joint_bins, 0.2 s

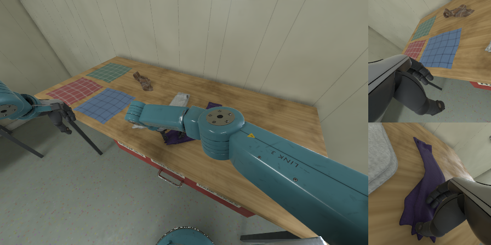R joints 84 -22 -101 38 -121 106 -40, 529 13 817, 1 -3 -100, 20 -98 4, 46, tips 15 16 124, 22 78 125, 4 77 125. L joints 97 75 -89 116 56 -71 65, 515 380 953, 0 0 -100, -95 -30 0, 50, tips 15 -14 124, 21 -79 125, 4 -79 125. Torso joints 261. Base. Head -5 48. Camera 165 -7 1314, 67 -6 -74, -9 -100 0

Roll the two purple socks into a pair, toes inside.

128 128 128 128 128 128 128 91 129 136 127 127 124 128 128 125 128 128 128 128 128 128 128 128 133 128 128 128 128 128 128 128 128 128 128 128 128 128 128 128
